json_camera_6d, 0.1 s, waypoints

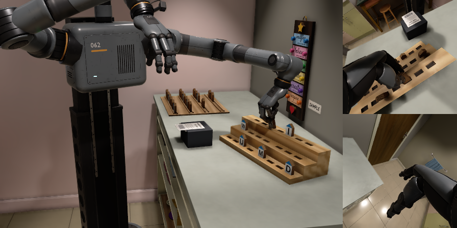R -33 -136 951, 1 95 30, 52 26 -81, 96, tips 17 -13 122, 29 106 123, 6 107 125, -18 107 121. L 397 12 1391, 26 81 52, 89 -42 21, 6, tips 17 -36 123, 25 -59 125, 6 -59 124, -14 -43 56. Base. Camera 1400, -1 -95 -30
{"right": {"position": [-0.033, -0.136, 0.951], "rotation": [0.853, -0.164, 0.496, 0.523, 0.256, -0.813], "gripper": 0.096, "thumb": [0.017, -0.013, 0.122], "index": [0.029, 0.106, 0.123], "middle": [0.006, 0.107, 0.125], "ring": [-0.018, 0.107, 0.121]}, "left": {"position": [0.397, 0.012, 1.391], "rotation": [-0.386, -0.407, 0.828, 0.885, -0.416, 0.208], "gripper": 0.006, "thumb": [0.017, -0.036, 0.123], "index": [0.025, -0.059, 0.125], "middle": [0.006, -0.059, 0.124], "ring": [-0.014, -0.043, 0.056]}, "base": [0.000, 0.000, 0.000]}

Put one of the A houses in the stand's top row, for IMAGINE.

{"right": {"position": [-0.032, -0.136, 0.951], "rotation": [0.853, -0.164, 0.496, 0.523, 0.256, -0.813], "gripper": 0.096, "thumb": [0.017, -0.013, 0.122], "index": [0.029, 0.106, 0.124], "middle": [0.006, 0.107, 0.125], "ring": [-0.018, 0.107, 0.121]}, "left": {"position": [0.399, 0.014, 1.394], "rotation": [-0.388, -0.362, 0.848, 0.898, -0.354, 0.260], "gripper": 0.000, "thumb": [0.021, -0.061, 0.112], "index": [0.024, -0.045, 0.120], "middle": [0.006, -0.046, 0.118], "ring": [-0.013, -0.042, 0.056]}, "base": [0.000, 0.000, 0.001]}
